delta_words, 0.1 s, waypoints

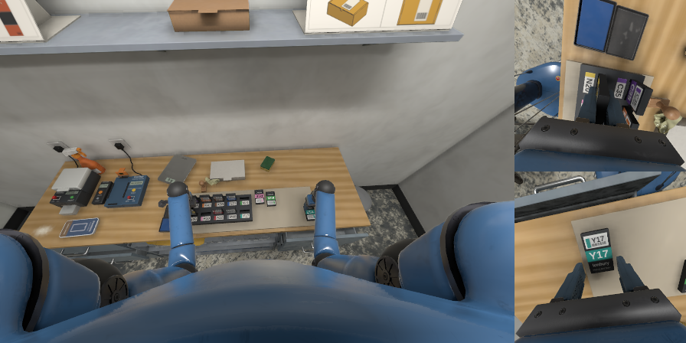R 293 885 335, 0 100 0, -100 0 -7, 58. L -344 841 303, -12 99 -1, -7 0 100, 18. Base. Camera 947, 0 84 54, 100 0 0

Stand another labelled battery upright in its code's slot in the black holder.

R down 6 tipaway 0 L left 1 down 5 tipaway 0 close 4 B500500500
